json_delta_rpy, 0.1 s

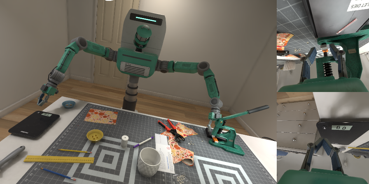R 740 -509 80, 62 -19 -76, 29 96 0, 0. L 581 697 71, 64 -1 -77, 2 100 0, 40. Base. Camera 1451 146 655, -91 -4 -42, -13 98 18

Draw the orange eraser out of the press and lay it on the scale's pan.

{"right": {"position": {"x": -11.0, "y": 3.0, "z": 8.0}}, "left": {"position": {"x": 5.8, "y": 0.3, "z": -1.7}}}
